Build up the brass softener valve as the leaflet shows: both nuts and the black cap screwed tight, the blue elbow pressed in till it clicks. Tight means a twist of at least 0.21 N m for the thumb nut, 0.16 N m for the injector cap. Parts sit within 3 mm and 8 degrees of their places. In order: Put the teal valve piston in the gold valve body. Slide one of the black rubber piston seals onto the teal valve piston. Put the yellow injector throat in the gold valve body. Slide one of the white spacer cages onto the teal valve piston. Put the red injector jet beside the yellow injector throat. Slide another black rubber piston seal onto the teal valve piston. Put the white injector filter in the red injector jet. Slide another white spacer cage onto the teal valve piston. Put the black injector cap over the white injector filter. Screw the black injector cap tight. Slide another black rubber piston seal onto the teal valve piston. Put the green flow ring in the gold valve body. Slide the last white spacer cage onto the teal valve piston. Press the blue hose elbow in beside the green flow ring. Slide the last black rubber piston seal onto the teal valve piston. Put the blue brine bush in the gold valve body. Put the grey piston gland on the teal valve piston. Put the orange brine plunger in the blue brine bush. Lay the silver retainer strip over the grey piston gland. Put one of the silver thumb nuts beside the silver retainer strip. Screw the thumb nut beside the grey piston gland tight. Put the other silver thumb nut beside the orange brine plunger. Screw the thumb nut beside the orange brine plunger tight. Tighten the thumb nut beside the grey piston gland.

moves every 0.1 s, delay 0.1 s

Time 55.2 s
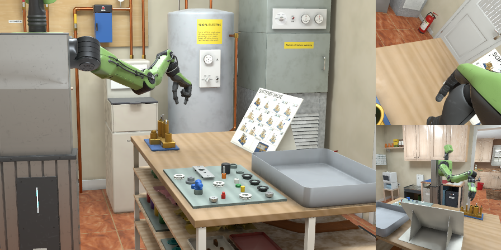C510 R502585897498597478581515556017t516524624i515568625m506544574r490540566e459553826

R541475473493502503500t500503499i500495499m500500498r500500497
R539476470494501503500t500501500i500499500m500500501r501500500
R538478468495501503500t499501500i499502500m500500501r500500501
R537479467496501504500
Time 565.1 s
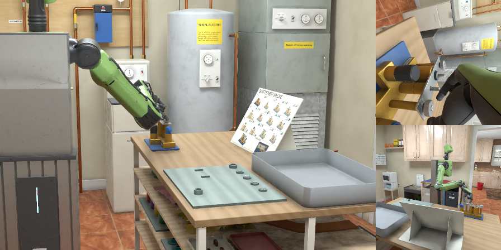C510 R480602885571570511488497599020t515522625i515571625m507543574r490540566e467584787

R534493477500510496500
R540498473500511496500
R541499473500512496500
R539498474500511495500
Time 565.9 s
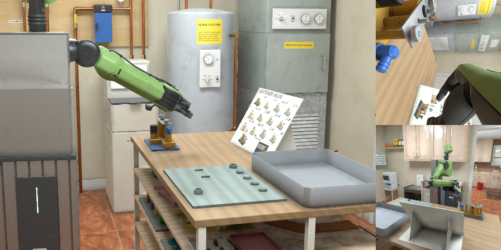C510 R509598865579561489517496599020t515522625i515571625m507543574r490540566e486564775

R504499497500501499500
R500499499
hold
hold
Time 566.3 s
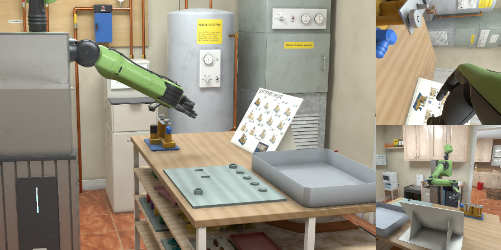C510 R511598864579560488518496598020t515522625i515571625m507543574r490540566e487563775

hold
B500500504
B500500514
B500500529
R499500501 B500500543
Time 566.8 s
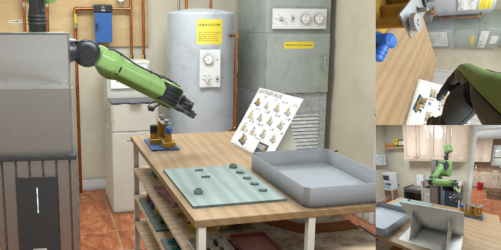C510 R508598868579560490516496599020t515522625i515571625m507543574r490540566e485563779

R498500502 B500500555
B500500565
B500500571
R499499500 B500500574
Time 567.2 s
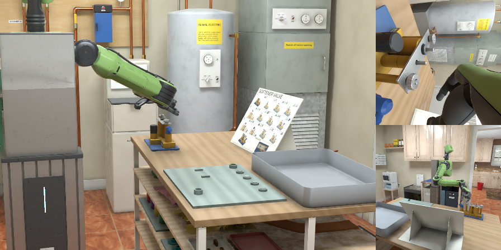C510 R484598889580560503499496600020t515522625i515571625m507543574r490540566e475564799

B500500574
B500500570
B500500563
B500500553
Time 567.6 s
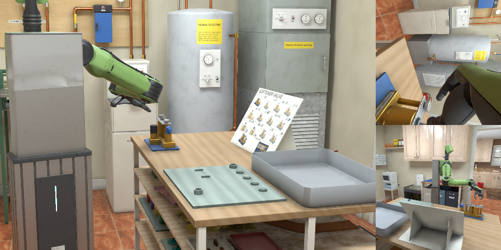C510 R449598909577560520478496597020t515522625i515571625m507543574r490540566e460564819

B500500541
R501500499 B500500527
B500500512
R502501499
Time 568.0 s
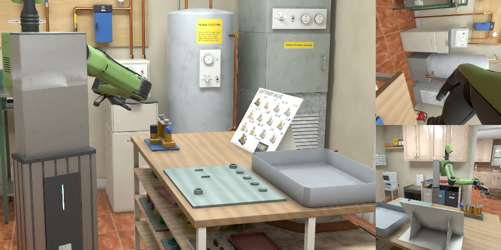C510 R430598916575560528468496595020t515522625i515571625m507543574r490540566e453564826

hold
R500500500
hold
hold
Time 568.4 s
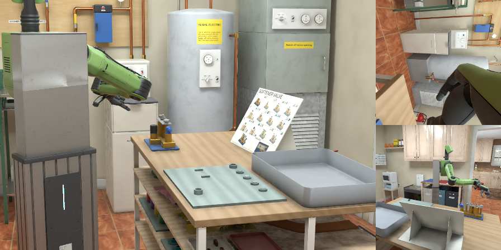C510 R430598916575560529467496594020t515522625i515571625m507543574r490540566e453563826

hold
R511501501500502499500
R523503503500505497500
R534505505499507496500
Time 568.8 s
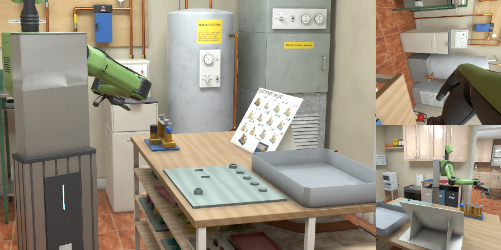C510 R433598917576559527469496595020t515522625i515571625m507543574r490540566e454562826

R541506506499509495500
R546505505500509494500
R548504504500509494500
R547503502500509495500
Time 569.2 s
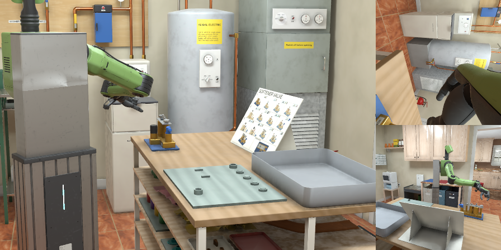C510 R452600918583553516481499598020t515522625i515571625m507543574r490540566e457557827

R543503501500508495500
R535503501500506497500
R525503501500504498500
R513502501500502499500
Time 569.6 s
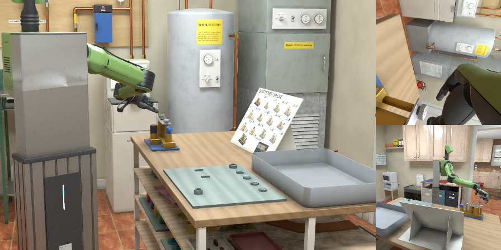C510 R469602919587548507492500600020t515522625i515571625m507543574r490540566e458555827

R504500500
hold
hold
R500505500501500502500
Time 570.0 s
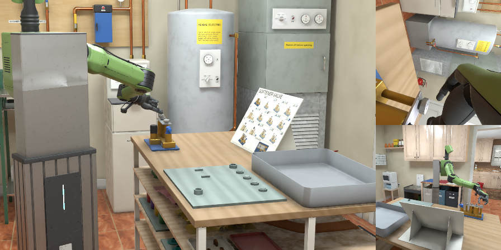C510 R471602919588548506493500600020t515522625i515571625m507543574r490540566e458555827

R501511500502500504500
R501511499502500504500
R500508499501500503500
R500506500501500502500
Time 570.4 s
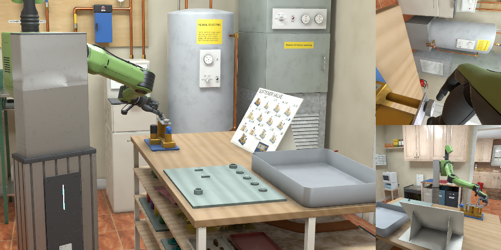C510 R471606919585552507493497600020t515522625i515571625m507543574r490540566e458556826

R500505500501500502500t500505500i500496500
Ri500495500
Rt500505500i500495500
Ri500495500
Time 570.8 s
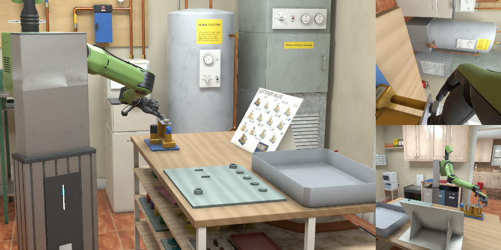C510 R471608919584554508493496600015t515526625i515568625m507543574r490540566e458557826

Rt500500499i500495500
Rt501509498i501492498
Rt502526491i504477491m500500498r500501498
Rt505541482i507464481m500500497r500500497
Rt506544478i508460478m500500497r500500497
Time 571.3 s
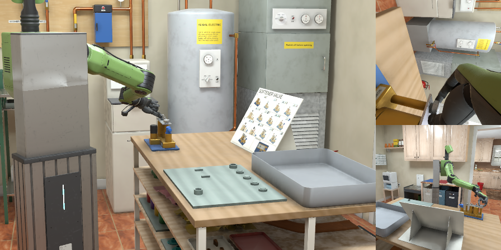C510 R471608919584554508493496600010t515528624i516564625m507543572r490541564e458557826

Rt506544478m500500497r500500497
R499500500500502501500i508460478m500500497r500500497
R500499503501513506500i508460477m500500497
R500498504502525512500m500500497r500501497
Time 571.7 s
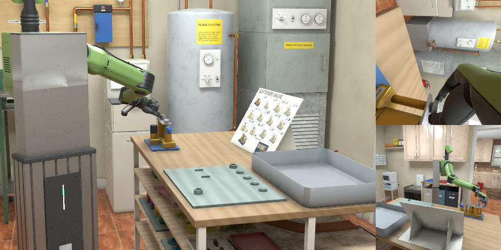C510 R472608919582557502501496600010t515529624i516564625m507544568r490540560e455560827

R500498504503532516500
R503497503506538521500t508545477i507461479m500500497r500501497
R506496502509539522500
R504498499506525514500
